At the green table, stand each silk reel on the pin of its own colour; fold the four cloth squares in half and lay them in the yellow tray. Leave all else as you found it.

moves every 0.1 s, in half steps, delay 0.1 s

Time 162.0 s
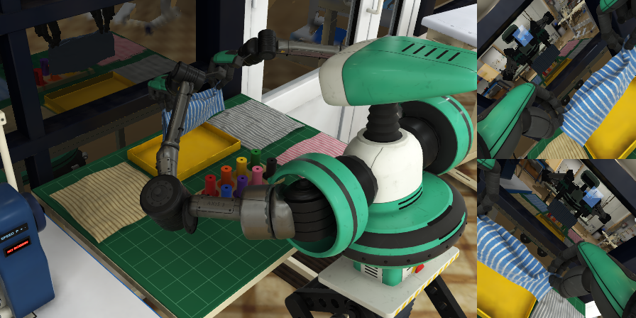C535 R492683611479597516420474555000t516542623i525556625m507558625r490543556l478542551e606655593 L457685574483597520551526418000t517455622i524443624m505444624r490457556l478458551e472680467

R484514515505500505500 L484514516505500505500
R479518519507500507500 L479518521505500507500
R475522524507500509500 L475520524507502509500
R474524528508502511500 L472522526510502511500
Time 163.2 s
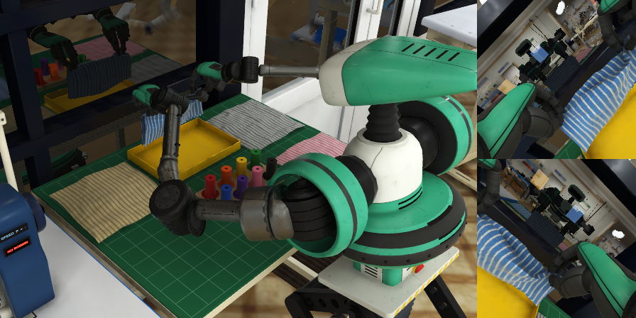C535 R475698627464588531427453550000t516542623i525556625m507558625r490543556l478542551e596665591 L440699590467588534543546423000t517455622i524443624m505444624r490457556l478458551e475687472

R486540514 L484540515
R486538512 L486540512
R490534512 L490534512
R493528507 L493528507e503502504
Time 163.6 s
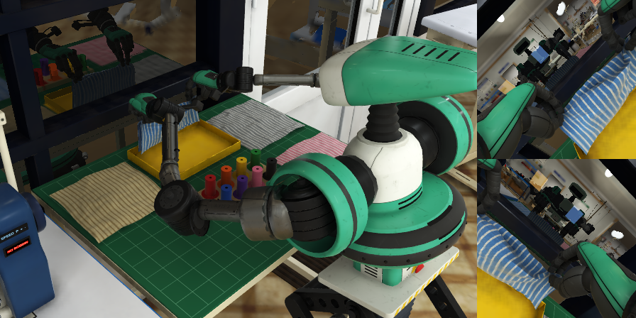C535 R472707630463587531428452550000t516542623i525556625m507558625r490543556l478542551e592669589 L436707593467588535543547423000t517455622i524443624m505444624r490457556l478458551e478689475

R497522505 L496524503
R500520498 L500520498502500500500
R505520495 L504520497
R509520493500500498500 L507520493500500500500
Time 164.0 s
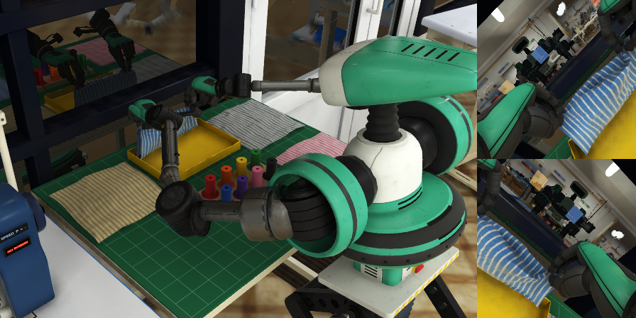C535 R471712630463587531428452550000t516542623i525556625m507558625r490543556l478542551e590672588 L436713594467587535543547423000t517455622i524443624m505444624r490457556l478458551e478691475

R511516490 L511518490498500498500
R512514488498500498500 L512514488
R512514488498500498500 L512514486498500498500
R514514488498500498500 L514514486498500498500
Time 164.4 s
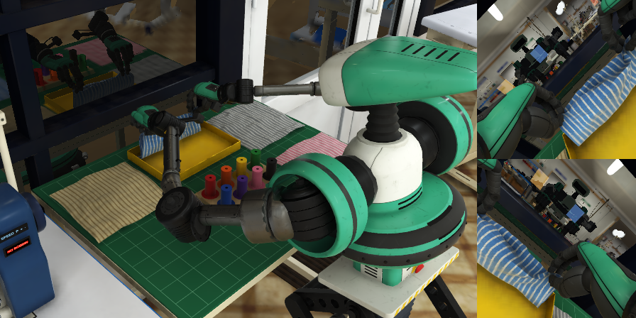C535 R474716628464588530427453550000t516542623i525556625m507558625r490543556l478542551e593674589 L438717591468588534543546422000t517455622i524443624m505444624r490457556l478458551e478694472

R514514486498500498500 L514512488497500496500
R514514488498500498500 L512514488
R512514488 L514514486
R512516486500500498500 L514516486498500498500
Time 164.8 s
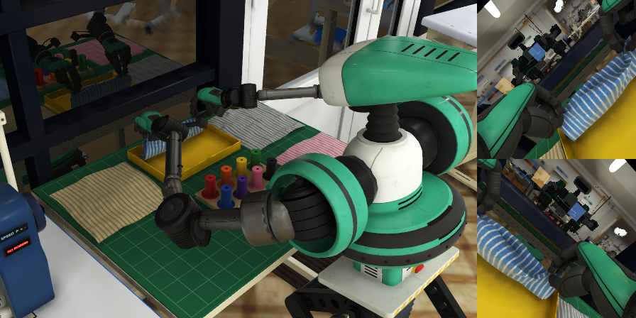C535 R477720626465589529427455551000t516542623i525556625m507558625r490543556l478542551e596676590 L441720588469589533544544422000t517455622i524443624m505444624r490457556l478458551e478696470

R514516486 L514516488
R514516488498500498500 L512516488
R512514488498500498500 L512514488
R512514488 L512514486498500498500
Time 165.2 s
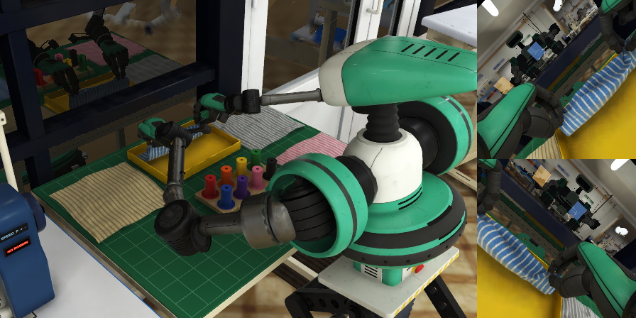C535 R479723623466590528426456551000t516542623i525556625m507558625r490543556l478542551e598677590 L444723586470590532544543422000t517455622i524443624m505444624r490457556l478458551e478697468

R514516488500500498500 L514516488
R514516488498500498500 L514514488
R514516486 L514514488500500498500
R512514486498500498500 L512514486
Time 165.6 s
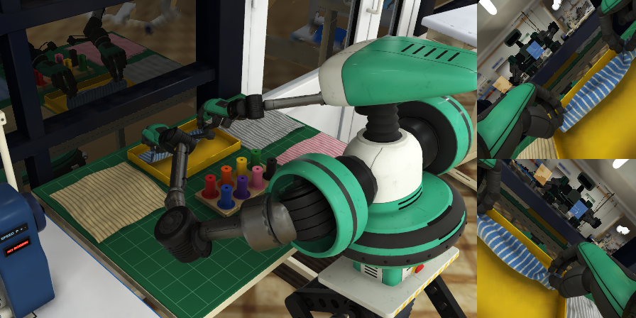C535 R482727620467590528426457552000t516542623i525556625m507558625r490543556l478542551e601679591 L447727583471590531545542421000t517455622i524443624m505444624r490457556l478458551e479700464

R512514488 L512514486498500498500
R514514488 L514516488
R514514486498500498500 L514514488498500498500
R514514488 L514514486
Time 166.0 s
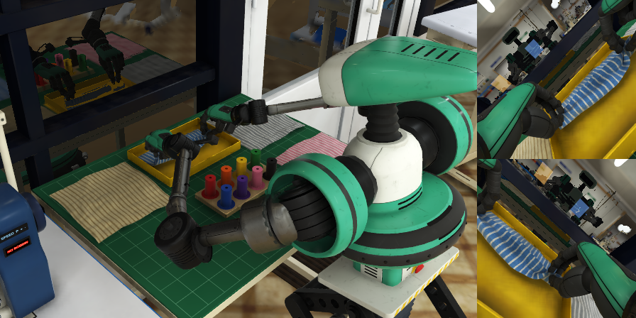C535 R485730617468591526426458552000t516542623i525556625m507558625r490543556l478542551e603680591 L450731581472591530545540421000t517455622i524443624m505444624r490457556l478458551e479702462

R514514488498500498500 L514514486498500498500
R514514486497500496500 L514514488e498500488
R512512486 L514512488498500498500
R511512490 L511510490
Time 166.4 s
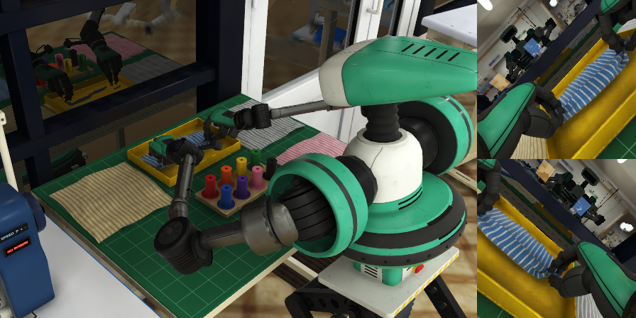C535 R488733615469592525425460553000t516542623i525556625m507558625r490543556l478542551e605681591 L453733578472592529546539420000t517455622i524443624m505444624r490457556l478458551e479702460

R509510493 L507510491500500498500
R505504495 L505504495500500498500
L502500498
hold
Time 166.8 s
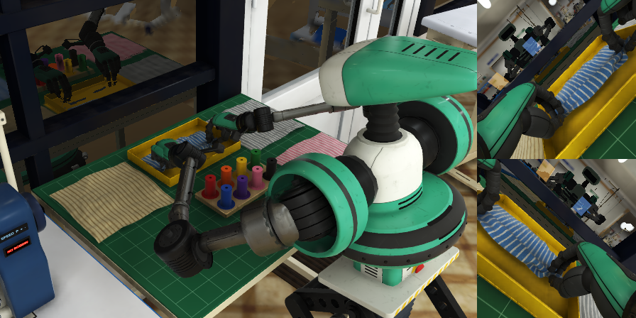C535 R489734613469592525425461553000t516542623i525556625m507557625r490543556l478542551e606682591 L454735577474592529546538420000t517455622i524443624m505444624r490457556l478458551e479703458

hold
R500500500498500498500t501514494i497492497m499492496r500500501l500499501 L500500500498500498500t500490496i498507498m500505497
R500500500497500496500t500502498i498501499m499500498r500498503l501498502 L500500500497500496500t499502500i499500500m501498499r500502503l501502502
R500500502495500493500t499488501i499509500m499508500r500497506l501499505 L498498502495500495500t498515502i500492500m501490500r500502507l501502506
R500500502493500491500t499483502i500512501m500511501r500498508l501498505 L498498502493500493500t498520503i500489501m501487502r500502508l501502507
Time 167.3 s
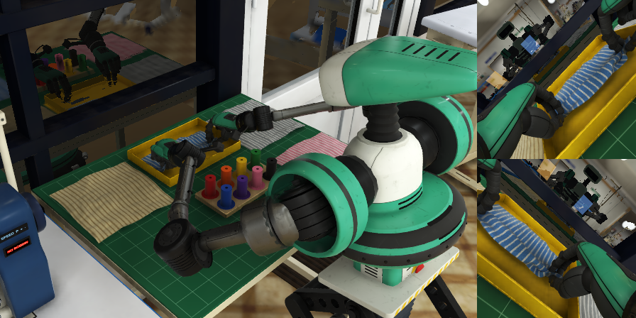C535 R489734613471593524424463553001t516542622i523558625m506558624r490541558l478541552e606681591 L454735577475593527547536420000t517457622i523442625m506443624r490458558l479460553e479703458

R498498502490498489500t499483502i501511501m500510502 L498498502490500489500i501489501m500489502l500501505
R498498500488498488500t499490501i500505500l500500502 L498498500488500488500i500495501m500495501r500501503l500500502
R498500500488500488500t500493501i500501500r500500502l500500502 L500500500490500489500t500504500m500499500l500500501
R498500500491500491500t500494501 L500500500493500491500t500503500r500500501
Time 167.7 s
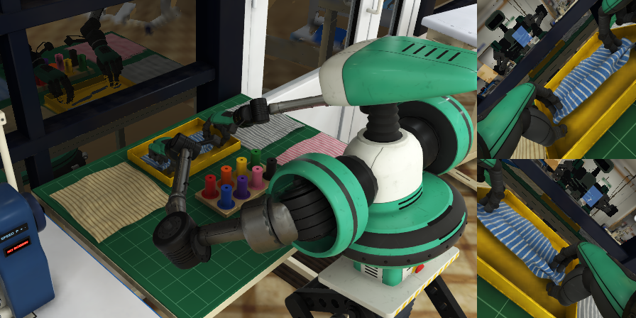C535 R489734613479596516421474555027t515527624i524569625m506569626r490540565l478540557e603678591 L454735577483596520550526417028t515474625i524431626m506431626r490460565l479461559e478700461

R500500500495500493500l500500502 L500498502493500493500t500502500
R500500500497500494500 L498498500495500495500t500501500
R500500500498500498500 L500498500
Lt500499500
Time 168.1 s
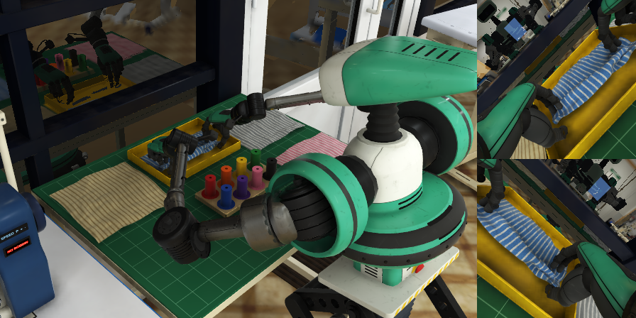C535 R489734613484598512420480556030t515524624i523569625m506569626r490540566l478540559e601676591 L454735577487598516551521416030t515476624i523431626m507431626r490460566l479461559e478699463

hold
hold
R502496500t500492500i500506500m500506500 L500494500t500505500i500495500m500495500
R502490500t500485500i500511500m500511500 L500490500t500511500i500489500m500489500
R500482500500500498500i500510500 L500482500498500500500
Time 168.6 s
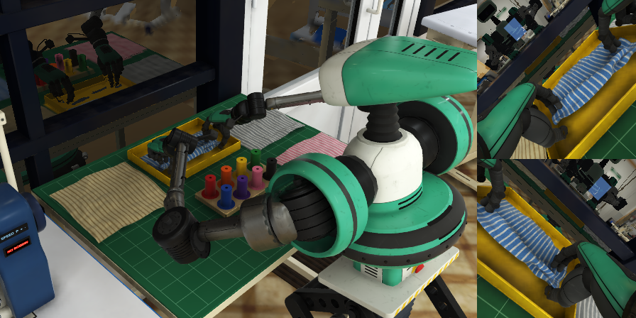C535 R490734613484598512420480556038t515519625i524572626m506572626r490540566l478540559e601676591 L454734577487598517551521416035t515478624i523428626m507428626r490460566l479461559e478699463

R500476498t500496500 L502478498498500498500t500507500
R501470496498500498500t500502500 L503470495498500498500
R503464493498502498500 L503466493498502498500
R503462492497502496500 L503462492495502497500
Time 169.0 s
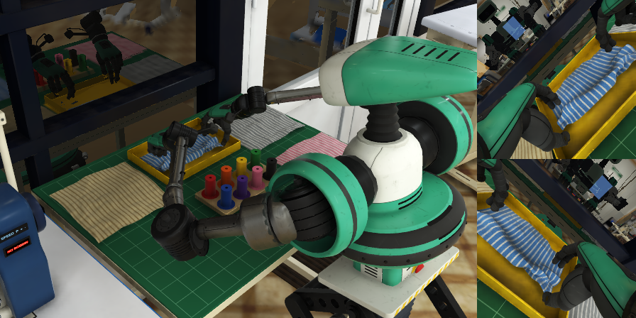C535 R490728613485598511420482557052t515513625i524580626m506580626r490540566l478540559e602673592 L455728576489598515551519416051t515487624i523420626m507420626r490460566l479461559e477696464

R502462488495500497500 L502462490495500497500
R502460486 L502462486497500496500
R504462483497500496500 L504462483497500496500
R503462481495500495500 L503462481495500497500e489478492
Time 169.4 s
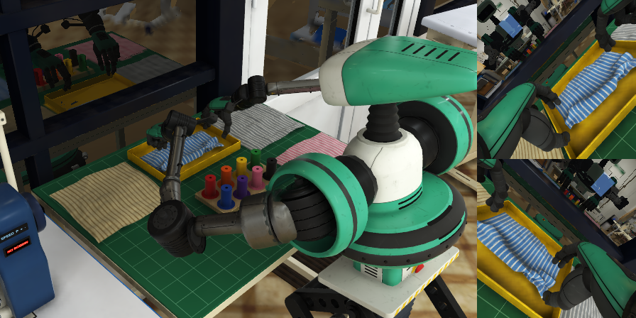C535 R491721610487599509420484557052t515513625i524580626m506580626r490540566l478540559e602670592 L455721573491599513551516415052t515487624i523420626m507420626r490460566l479461559e475694463

R503462481 L503462481495500497500
R503464481497500496500 L503464481495500497500
R504468483497500496500 L504468483495500497500
R502472486497500496500 L502472486497500496500
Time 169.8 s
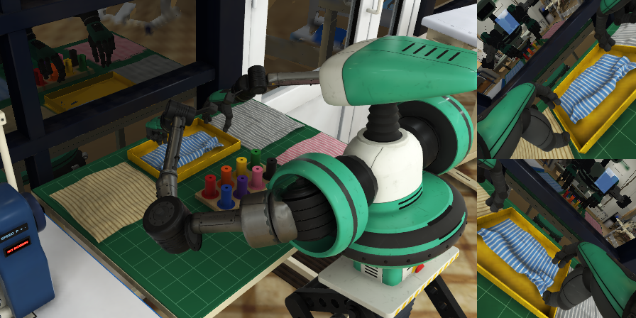C535 R491712605490599506419488558052t515513625i524580626m506580626r490540566l478540559e602665592 L456713569494599510551511415052t515487624i523420626m507420626r490460566l479461559e473689461

R502476488497500496500 L502478488497500496500
R501484492 L501484490
R501488494 L501488494
R501494496498500500500 L502494498
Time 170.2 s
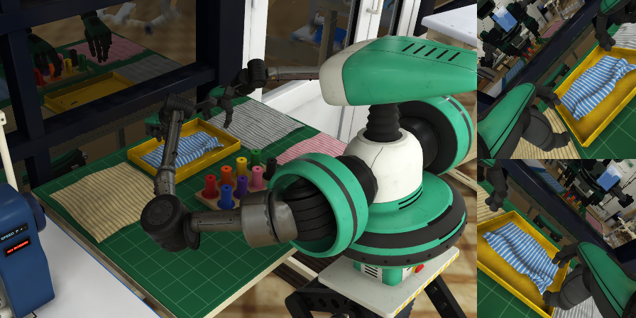C535 R492709604492600505419490558052t515513625i524580626m506580626r490540566l478540559e601664592 L456709567495600509552510415052t515487624i523420626m507420626r490460566l479461559e472688461

hold
L500498500
hold
R500498500
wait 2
R500498500
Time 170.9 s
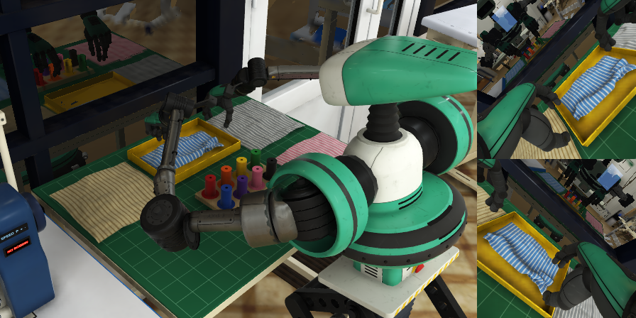C535 R492708603492600504419491558052t515513625i524580626m506580626r490540566l478540559e601664592 L456709567495600508552510415052t515487624i523420626m507420626r490460566l479461559e472688461

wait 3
B500504500
B500515500
B500530500
B500542501
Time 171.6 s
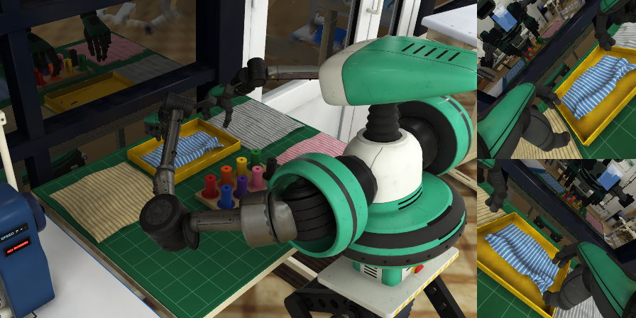C535 R491708603491600504419491558052t515513625i524580626m506580626r490540566l478540559e600663591 L456708566495600508552510415052t515487624i523420626m507420626r490460566l479461559e471688459

B500548501
R495498495 B500546501
B500538500
B500524500
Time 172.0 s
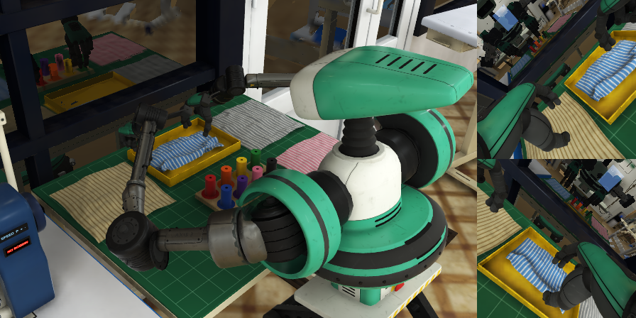C535 R475708587492600504419491558052t515513625i524580626m506580626r490540566l478540559e585663578 L440709551496600509552510415052t515487624i523420626m507420626r490460566l479461559e457688445

hold
hold
R502502502i500501500m500501500 L502500502 B500500500
R491504493t500499500i500502500m500502500 L491504493t500501500i500498500m500498500
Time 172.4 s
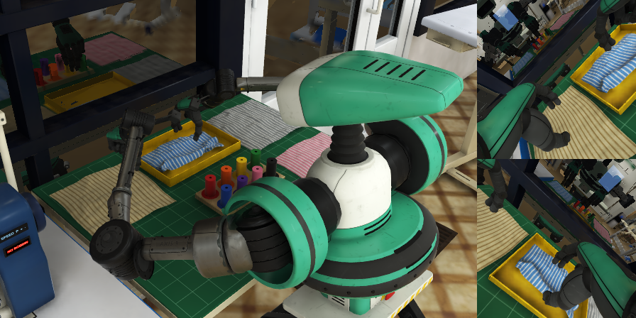C535 R471708584492600504419491558052t515513625i524580626m506580626r490540566l478540559e581663573 L436709547496600509552510415052t515487624i523420626m507420626r490460566l479461559e452688441

R477506481500500498500 L475508483500500498500
R472508478499498496500 L471510480498500498500
R471514480t500499500 L469512478496500499500t500501500
R466518477498498498500 L464516475496498499500
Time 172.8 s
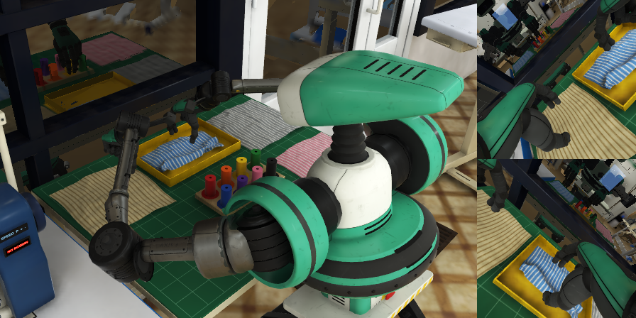C535 R467709581493600504419492558054t515512625i524582626m506582626r490540566l478540559e577664572 L432710544496600508552509415054t515488624i524418626m507418626r490460566l479461559e452688439

R459520470497498496500 L455520472496498499500
R452520465 L449520467496500499500
R450520463499500496500 L446520465496500499500
R452522465497498496500 L449520467496498499500
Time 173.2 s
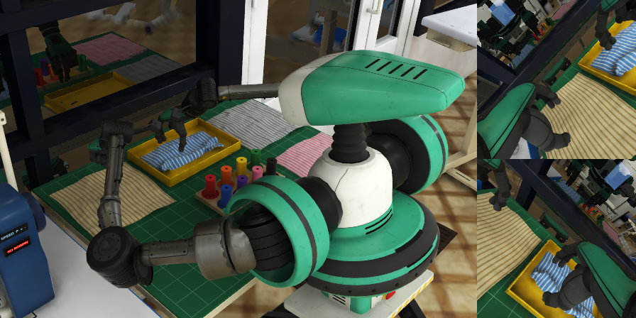C535 R459714575495600502418495557055t515512625i524582626m506582626r490540566l478540559e567665568 L423714538497600504552505415055t515488624i524418626m507418626r490460566l479461559e451688435

R452522465497498496500 L453522469496498499500
R455522466497498496500 L453522467495500497500
R459526470 L455526470
R464534475500500498500 L460532476498500498500
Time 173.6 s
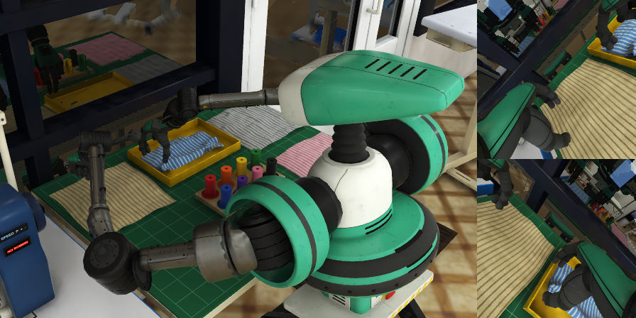C535 R449718567499600500417499556055t515512625i524582626m506582626r490540566l478540559e555667560 L412719531499600501553501415055t515488624i524418626m507418626r490460566l479461559e451688431

R473540482 L471540482
R480542487 L480544489
R487540492 L487542492e501506494
R491532493 L491534493
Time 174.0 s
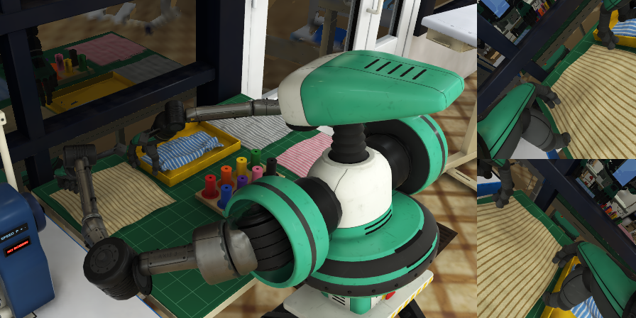C535 R442728563500600500417500556055t515512625i524582626m506582626r490540566l478540559e547672553 L405728527500600500553500415055t515488624i524418626m507418626r490460566l479461559e451690429

R495522497 L493522495
R498514498 L498514498
R498506500 L500506500
hold
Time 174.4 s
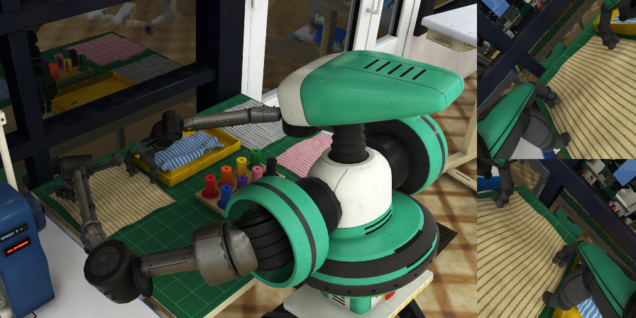C535 R441733562500600500417500556055t515512625i524582626m506582626r490540566l478540559e546674551 L404733526500600500553500415055t515488624i524418626m507418626r490460566l479461559e451691429

hold
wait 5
R500502498 L500500498
R497506496 L497504496
R497508496 L497508496
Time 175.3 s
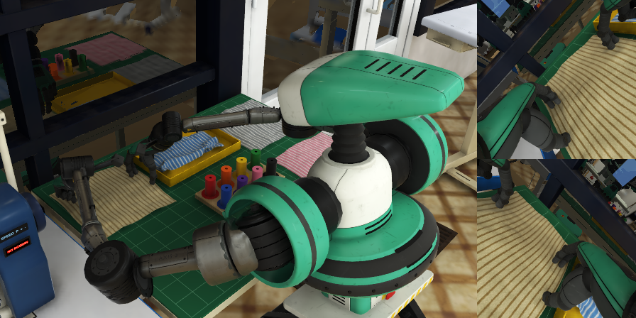C535 R440733562500600500417500556055t515512625i524582626m506582626r490540566l478540559e546674551 L404733526500600500553500415055t515488624i524418626m507418626r490460566l479461559e451691429

R497510496500498500500 L497510496500498500500
R498510498 L498508498
R498508498 L498508498
R500506498 L500506500
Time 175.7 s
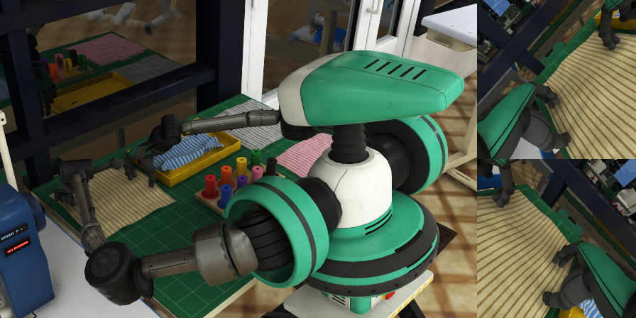C535 R440735562500600500417500555055t515512625i524582626m506582626r490540566l478540559e545675550 L403735525500600500554500416055t515488624i524418626m507418626r490460566l479461559e452692428

R500506500 L500506500
R500504500 L500504500
R500504500 L502504498
hold
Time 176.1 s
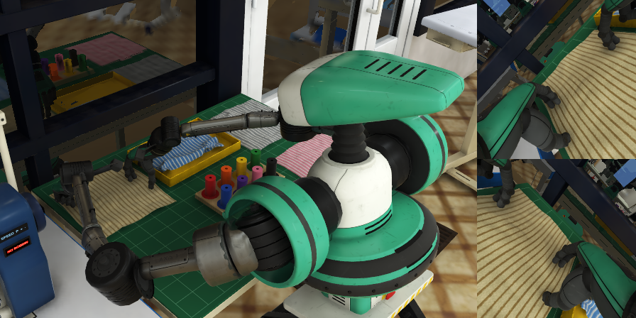C535 R439736561500600500417500555055t515512625i524582626m506582626r490540566l478540559e545676550 L403737525500600500554500416055t515488624i524418626m507418626r490460566l479461559e452692429

L500500500
R502502500500500498500
hold
hold
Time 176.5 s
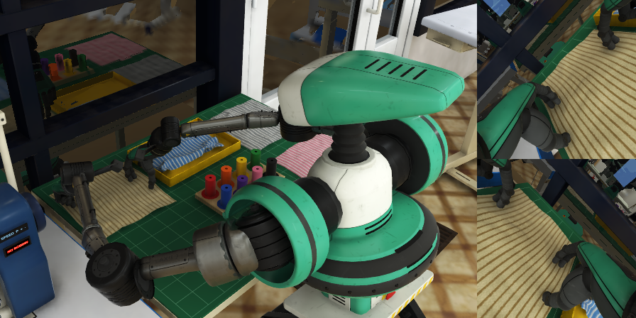C535 R440737561500600500416500555055t515512625i524582626m506582625r490540566l478540559e545676549 L403737525500600500554500416055t515488624i524418626m507418626r490460566l479461559e452692428

Rt500503500i500497500m500497500 Lt500497500i500503500m500503500
Rt500502500i500499500m500499500 Li500501500m500502500
Rt500507500i500497500m500496500r500501498l501500499 Lt500493499i500503499m500503499r500500498l500500499
Rt500509499i500496499m500495499r500500497l501500497 Lt501500500i500501500m500501500r500500501l500500501
Ri500495499m500494499r500500497 Lt500497500i500503500m500503500r500500499l501500500
Rt500507499i500495500m500494499r500500497l501500498 Lt500500501i500502500m500502500r500500501
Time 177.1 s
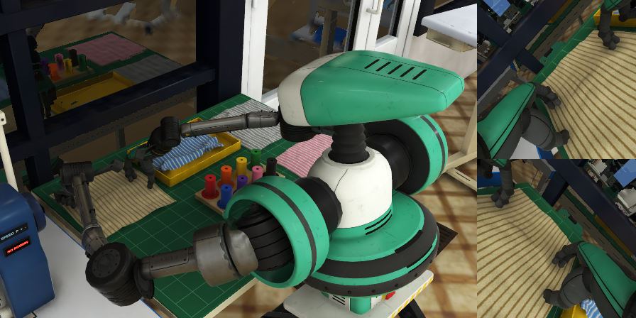C535 R439737561500600500416500555047t515518624i524579625m506580625r490540564l479540558e545676549 L403737525500600500554500416047t515483624i523421625m507421625r490460565l478461559e452692428

Ri500496500m500495500r500500497l501500498 Lt500496500
R500500500t500503500m500497500r500500497l500500498 Lt500501500
Ri500496500l500500498 Lt500501500
Rt500493501i500501500m500503501r500501504l500499505
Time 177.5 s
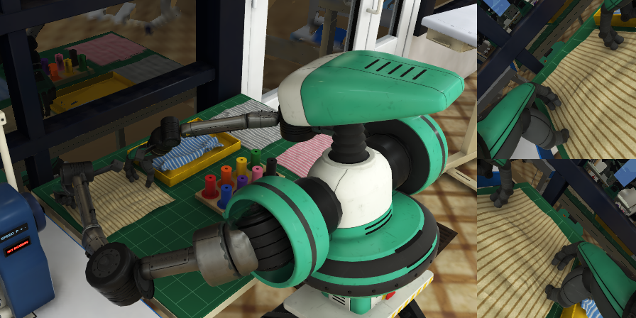C535 R440737562500600500417500555036t515524624i524576625m506574624r490540560l479540555e545676549 L403737525500600500554500416044t515483624i523423625m507423625r490460566l479461559e452692428

hold
hold
Rt500496500m500503500r500500502
hold
R500500500t500503500i500496500m500497500 Lt500495500i500504500m500505500
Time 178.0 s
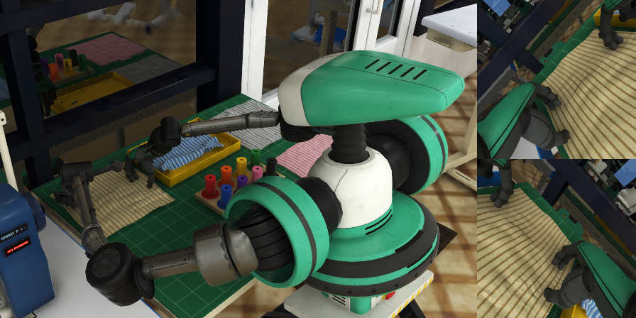C535 R440737561500600500417500555044t515517624i524577625m506576625r490541565l479539560e545676549 L403737525500600500554500416045t515483625i523423625m507423625r490460566l479461559e452692428

Li500502500m500502500
Rt500501500i500499500m500500501 Lt500498500
Rt500505499i500498500m500499500l500500499 Lt500499500i500501500m500501500
Rt500509498i499496499m500497499r500500497l500500497 Lt500495499i500503500m500504500r500500499l500500499
Rl501500497 Lt500499500i500501500m499500500r499500500l500500501
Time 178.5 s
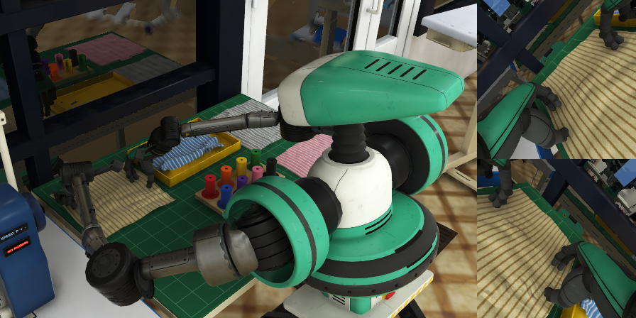C535 R440737561500600500417500555038t515522624i524575625m506574625r490540566l479539559e545676549 L403737525500600500554500416038t515479625i523426625m506426625r490460566l479461559e452692428

Rt500506499i500496499m500496499r500500497l501501497 Li500501500m500501500r500500501l500500501
Rt500494502i500500501m500501501r500500502l500500502 Lr500500501
Rt500493502r500500502l500500502
Ri500501501
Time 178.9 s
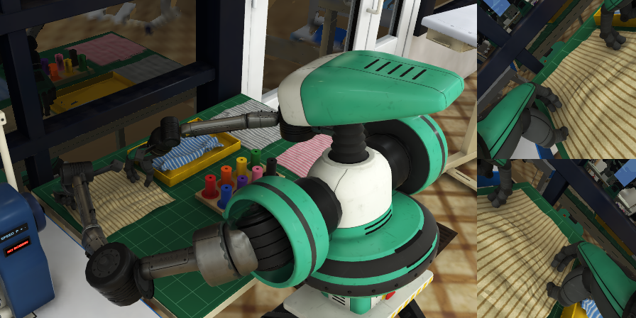C535 R440737561500600500417500555029t515527623i524572625m506571624r490540563l479539557e545676549 L403737525500600500554500416036t515478625i523427625m506427625r490460566l479461560e452692428

Rr500500502l500500501
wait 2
Rt500504500i501497500m500497500 L500500500t500496500i500503500m500503500
Rt500504499i500499500m500499500 L500502500i500501500m500501500r500500499
Rt500508498i500496499m500497499r500500498l500501498 Lt500492498i500503499m500503499r500500498l500500498
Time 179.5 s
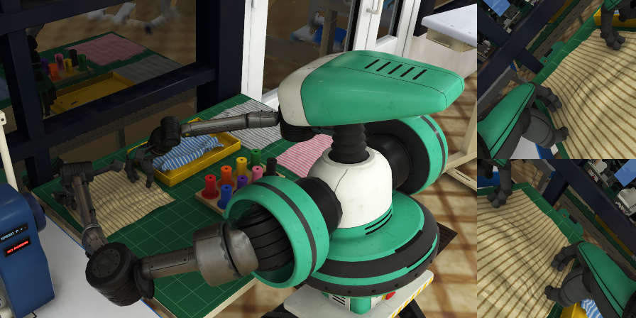C535 R440737561500600500417500555034t515522625i524572625m506571625r490540566l479539559e545676549 L403737525500600500554500416034t515478625i523428625m506428625r490460566l479461560e452692428

Rt500509498i499495499m500496499r500500497l501500497 Lt500499500i501500500m499500500r500500499l500500499
Rr500500497l501501497 Lt500496499i500502500m500502500
Rt500496502i500500501m500500501r500500502l500500502 Lt500494499i500503500m500503500r500499498l500499498
Rt500496501m500501500r500500502 Li499504499r500500497l501500497
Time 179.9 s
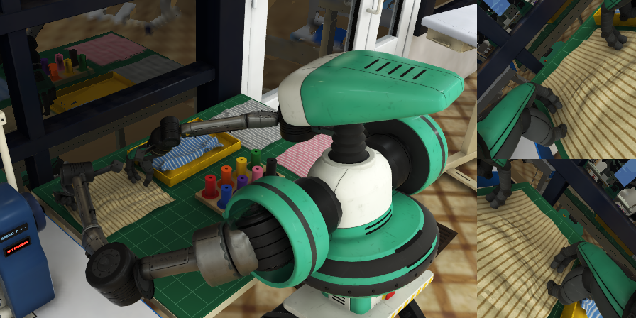C535 R440737561500600500417500555021t515532623i523568625m506567624r490540564l479539557e545676549 L403737525500600500554500416027t515473624i524430625m506431625r490460565l479461559e452692429

Rt500495501i501500500m500501500r500500502l500500502 Lt500495499m500503499r500500498l501500498
Rm500500501l500500501 L500496500502500502500t500503500i500497500m500498500l501500500
R500502500i500499500m500500501 L500492500505500503500t500514502i501490501m500490501r500500502l500500502
Lt500520502i501486501m500485501
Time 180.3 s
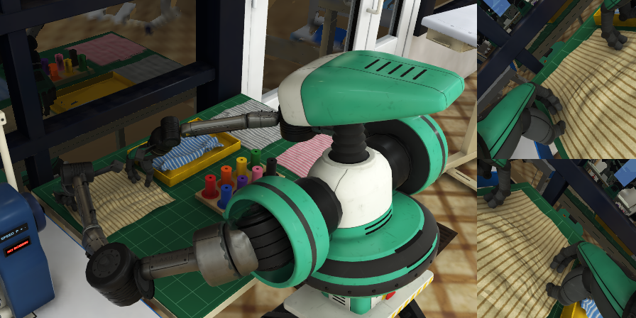C535 R440737562500600500417500555026t515527624i524568625m506568625r490540566l479539559e545676549 L403737525499600500554501416019t515468623i523433624m506433624r490460563l479461556e452692428

L502496500t500516501i500489501r500500502l500500502
Lr500500502
Ll500500501
hold
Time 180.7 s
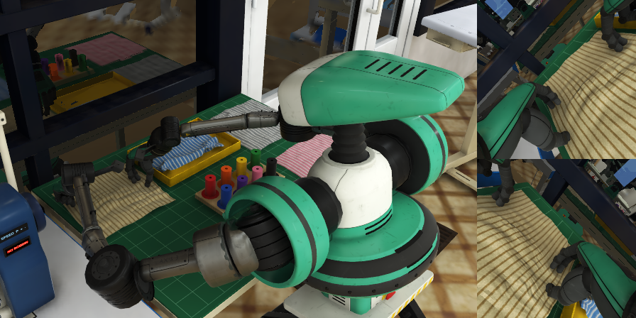C535 R440737562500600500417500555026t515526624i524568625m506568625r490540566l478539560e545676549 L403736525498600502554502416054t515487625i523419626m506418625r490460566l479461559e452692427

hold
R500500500
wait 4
L500502500
L500506500
L500508500
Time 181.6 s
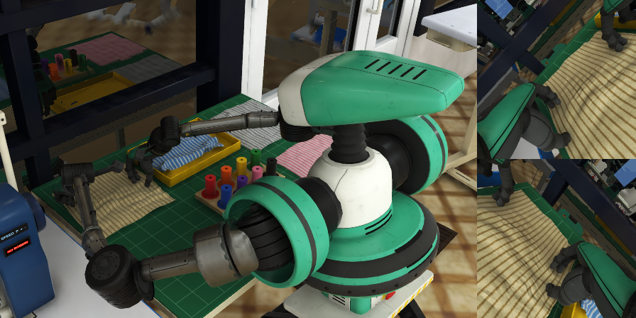C535 R440737562500600500417500555026t515526624i524568625m506568625r490540566l478539560e545676549 L403737525498600502554502416054t515488625i523419626m506418625r490460566l479461559e452693427

L500506500
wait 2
Lt500495500i500505500m500505500
Li500502500m500502500r500500499
Ri501500500 Lt500497500m500502500r499500500
